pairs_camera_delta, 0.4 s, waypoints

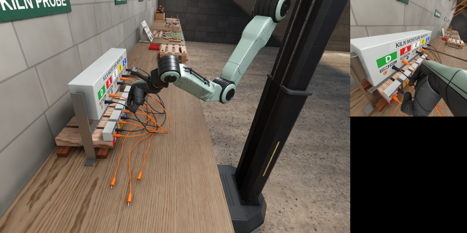R -187 -33 777, -49 82 30, -32 -49 81, 9, tips 22 36 129, 24 77 130, 8 53 89, -13 49 80. Base. Camera 622, 6 -84 -53

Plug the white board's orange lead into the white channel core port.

position x=+60 y=+52 z=-21 rotation rx=+1.9 ry=-21.2 rz=-12.1 grip=+1 thumb thumb_x=+0 thumb_y=-1 thumb_z=+0 index index_x=+0 index_y=+0 index_z=+0 middle middle_x=+0 middle_y=+0 middle_z=+0 ring ring_x=+0 ring_y=+0 ring_z=+0 | base forward=+0 left=+0 turn_left=+0.0
